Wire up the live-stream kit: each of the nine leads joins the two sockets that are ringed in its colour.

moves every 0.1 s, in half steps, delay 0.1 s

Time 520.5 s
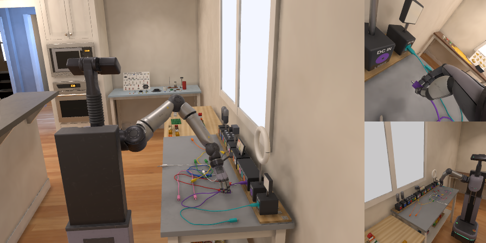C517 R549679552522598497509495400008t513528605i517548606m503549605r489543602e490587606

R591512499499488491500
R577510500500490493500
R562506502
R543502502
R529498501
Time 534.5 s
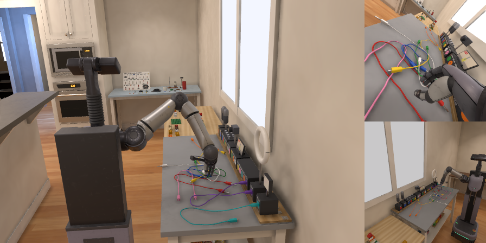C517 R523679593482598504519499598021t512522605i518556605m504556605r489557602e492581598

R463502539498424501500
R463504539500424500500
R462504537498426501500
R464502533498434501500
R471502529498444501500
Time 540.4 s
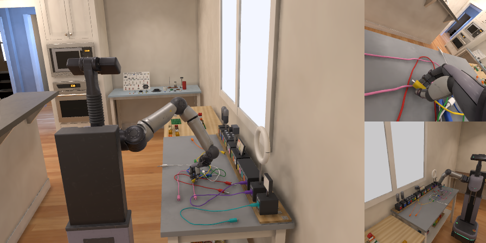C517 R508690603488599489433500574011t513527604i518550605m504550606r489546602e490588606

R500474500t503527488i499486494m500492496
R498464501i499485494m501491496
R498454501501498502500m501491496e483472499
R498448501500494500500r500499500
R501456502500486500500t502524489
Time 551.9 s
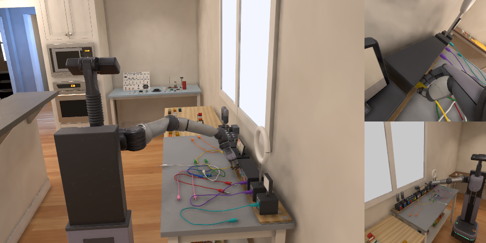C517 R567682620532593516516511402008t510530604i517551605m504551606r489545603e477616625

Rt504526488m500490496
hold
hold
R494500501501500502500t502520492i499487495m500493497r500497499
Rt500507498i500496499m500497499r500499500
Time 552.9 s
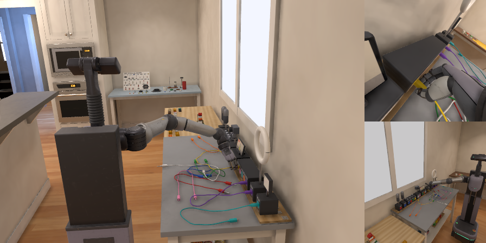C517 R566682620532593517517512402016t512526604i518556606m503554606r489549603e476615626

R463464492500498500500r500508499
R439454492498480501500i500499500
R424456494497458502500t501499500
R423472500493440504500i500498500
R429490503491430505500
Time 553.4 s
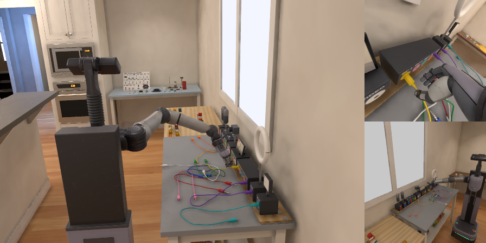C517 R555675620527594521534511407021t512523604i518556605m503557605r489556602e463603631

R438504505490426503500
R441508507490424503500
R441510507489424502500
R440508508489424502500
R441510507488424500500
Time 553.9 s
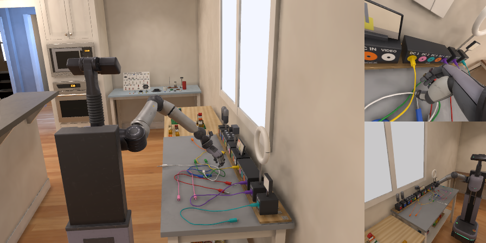C517 R542677621512596525578507437021t513523604i518556605m503557605r489557602e461585625

R441508510490424499500
R441510510491424496500e562428414
R442508512492424498500e564442412
R446508511493432497500e557460424
R453506512493442497500e545476438
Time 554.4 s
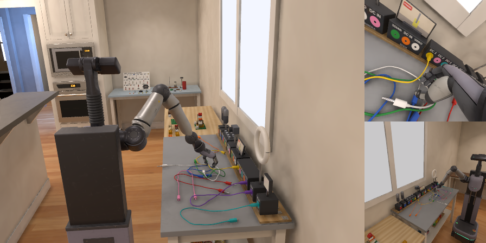C517 R530679623500598521599503486021t513523604i518556605m503557605r489557602e472570609

R463506508496456498500e537486450
R474502507496468498500e533490457
R483502503499478498500e525494468
R489500502499486498500e517496478
hold
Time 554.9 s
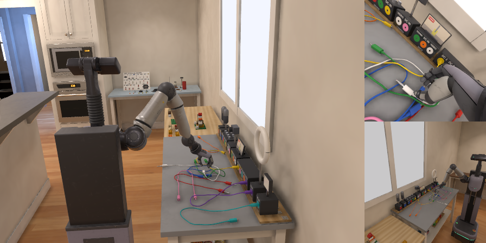C517 R524680624497598518600501510021t513523604i518556605m503557605r489557602e477568601

hold
hold
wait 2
R498520508502502499500t500502500i500499500m500499500r500499500
R499542514502504499500t501510498i500495499m500497499
R499556517502506499500t500504500i500498500m500499500
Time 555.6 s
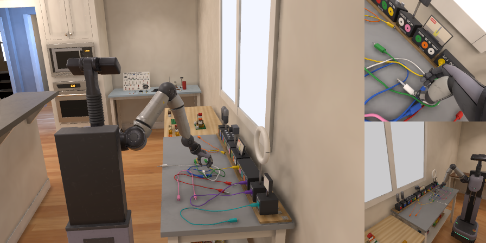C517 R524682625498598519599500510019t513524604i518555605m503556605r489556602e479570602

R501552513t501511497i500494498m500496499
R500538507t499495502i500502501m500500501
R499524503
R501514502t499493501
R504506500t500497500
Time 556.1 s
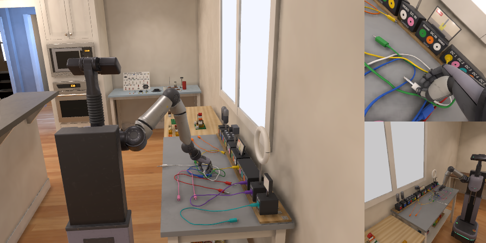C517 R524691627498598519600500508016t512525605i518554605m503554606r489556602e482577606

R510502501t500498500
R510500501
R507504500
R502506499
R500506500t500501500
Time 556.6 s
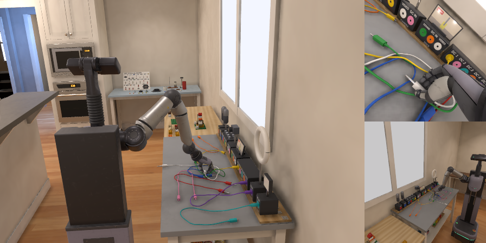C517 R526692627498598519600500508019t512523605i518554606m503555606r489556602e484579606

hold
hold
hold
hold
Rt501502500
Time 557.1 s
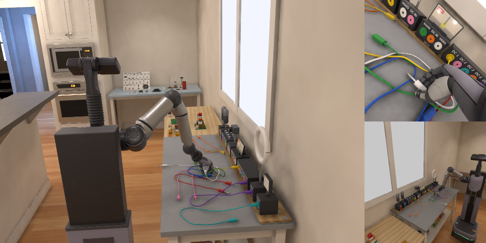C517 R526692627498598519600500508019t512523605i518554606m503555606r489556602e484579606

Rt500507500i500494500m500494500r500496500
R497502499
Rt500508499i500493499m500494499r500496500
R500502500t500503499i500495500m500494500r500496500
Rt500508498i500497499m500498499r500493500
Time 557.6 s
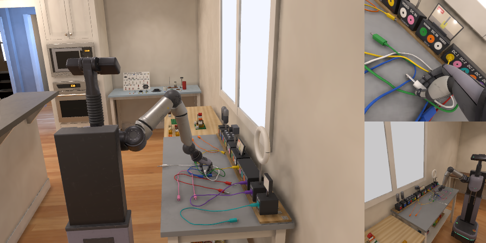C517 R526692627498598519600500508012t512524606i518549606m503549606r489551602e484579606

R500500500t502519494i499491496m501496497r500492500
R500492500t503530489i499486494m501493496r500493500
R500478500t504533486i499483493m501491496
R499456498500502500500
R498432497500506500500i499482492r501496498
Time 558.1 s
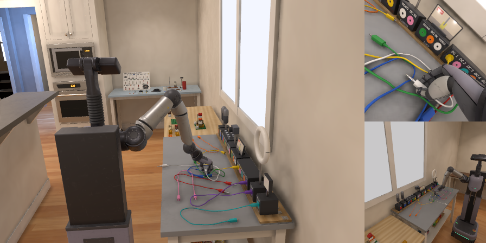C517 R526690627498598519600500508008t513528605i518549606m504549606r489543602e482577606

R498422489500518500500r501495498
R502426480499538498500t503530486i497481492m500489495
R507438473499558498500
R508448470499568498500
R508452470500572500500
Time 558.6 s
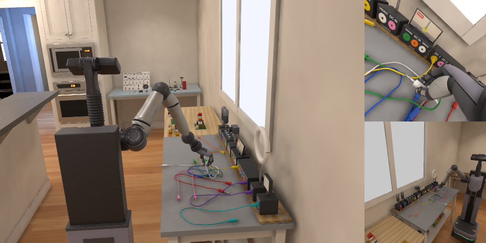C517 R528676623504598518598500480008t514528605i518549606m503549606r489541602e464570613

R505452469500572500500
R506452471500570500500
R505452474500570500500
R505452474500570500500
R504452472500572500500
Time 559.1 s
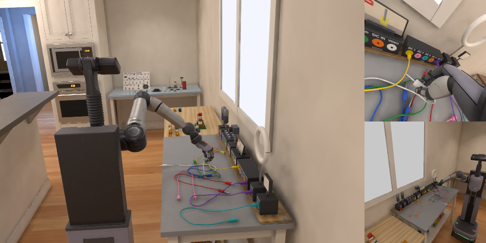C517 R530667617512598515578500438008t514528605i518549606m503548606r489541602e443583628

R503454470500568500500
R504460472500560500500
R503470477500546500500
hold
hold
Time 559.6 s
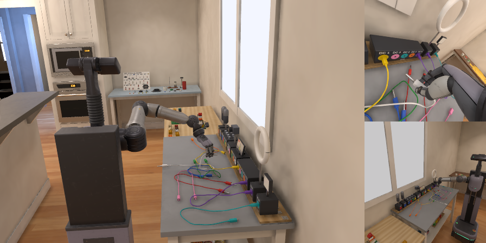C517 R531659612517598509544500410008t514528605i518549606m503548606r489541602e439598634

R498496497
hold
hold
hold
B508500500
B523500500
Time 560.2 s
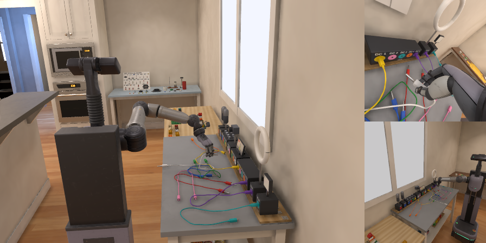C517 R531658612517598509543501410008t514528605i518549606m503548606r489541602e439598635

B539500500
R498502513497500499500 B548500500
B548500501
B539500501
B523500500
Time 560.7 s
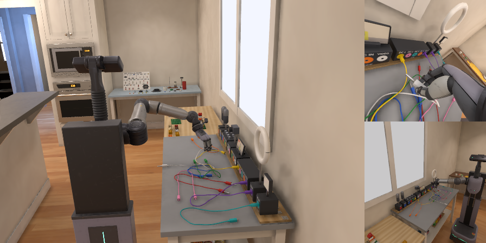C517 R530659636517598508544499410008t514528605i518549606m503548606r489540602e438599657

hold
hold
hold
hold
R497500507
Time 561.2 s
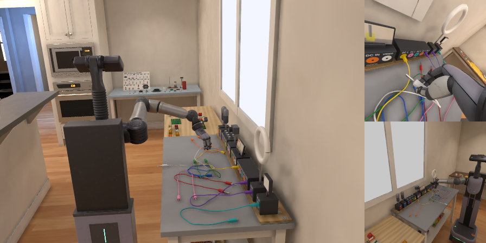C517 R530658636517598508543500410008t514528605i518549606m503548606r489540602e438599659

hold
hold
hold
R502512499503508501500
R506530499505518501500
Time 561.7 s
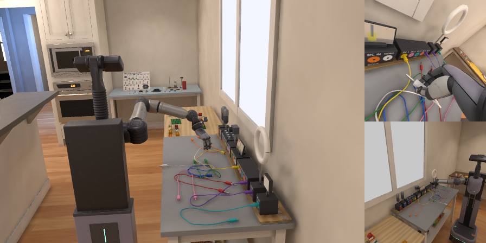C517 R530659636517598508543500410008t514528605i518549606m503548606r489540602e438599659

R512554497509534504500
R519570496514544503500
R519572496514544503500
R515566498514540503500
R510550497511532503500
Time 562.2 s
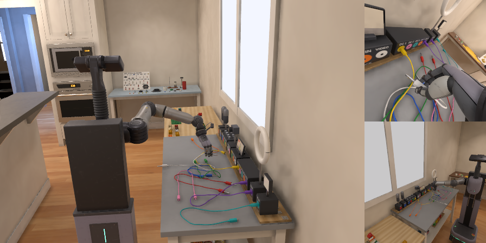C517 R534672636517598512517509402008t514528605i518549606m503548606r489540602e448607660

R508536498508524502500
R503522498504514500500
R502512499504508500500
R499506498
R499502498502502499500
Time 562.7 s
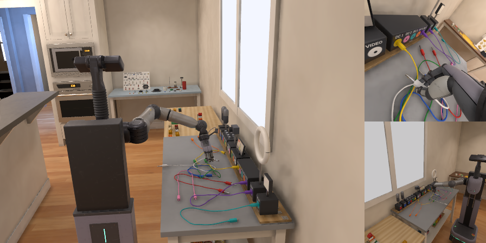C517 R535677636518597514505513401008t514528605i518549606m503548606r489540602e452609659

hold
hold
hold
R523504500500498493500
R548512502500494484500
R576520503501492474500
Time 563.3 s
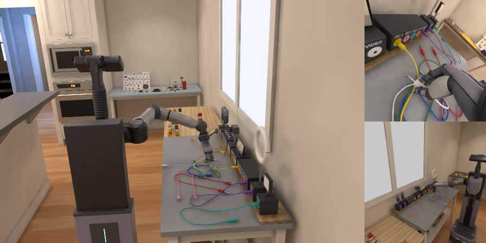C517 R537678636520597514506513401008t514528605i518549606m503548606r489540602e454611659

R588524503502490468500
R583520502502490473500
R568514501502492480500
R549506501
R533500501
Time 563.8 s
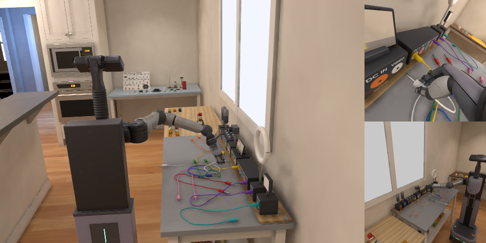C517 R554682637536592516514512402008t514528605i518549606m503548606r489540602e462619657

R519498500
hold
hold
hold
hold
R499496498
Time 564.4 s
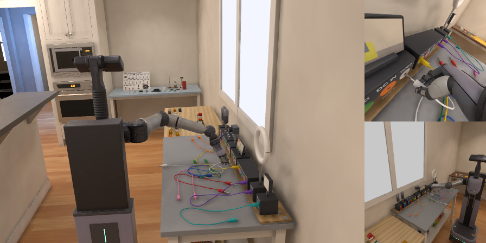C517 R557683637537591517515512402008t514528605i518549606m503548606r489540602e464619656

R502496499501500497500
R506496499
R509498499
R512498500
R512498500
R509498499
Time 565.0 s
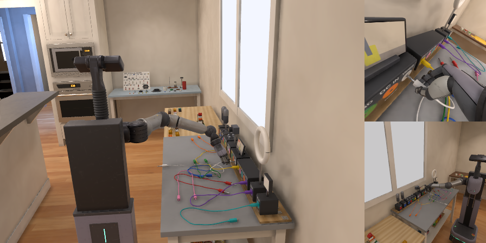C517 R559682637538591517515512402008t514528605i518549606m503548606r489540602e465620656

hold
hold
hold
R499498498t503535481i498478489m501488494r501497498
R504498500500498500500t504537480i498476489m501487494r501496498
R511498498
